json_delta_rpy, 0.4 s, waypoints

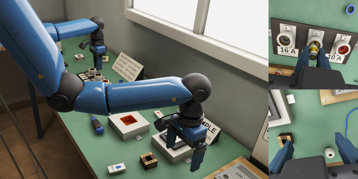R 487 -450 121, 0 0 -100, 0 -100 0, 94. L 557 277 87, 0 0 -100, 0 -100 0, 21. Base. Camera 73 -800 635, 48 72 -50, 84 -53 4

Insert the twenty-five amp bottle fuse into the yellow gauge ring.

{"left": {"position": {"x": 0.2, "y": -0.2, "z": -10.4}, "rotation": {"roll": 0.0, "pitch": -0.1, "yaw": 0.0}, "grip": 0.00}, "base": {"forward": 0.1, "left": 0.0, "turn_left": 0.0}}
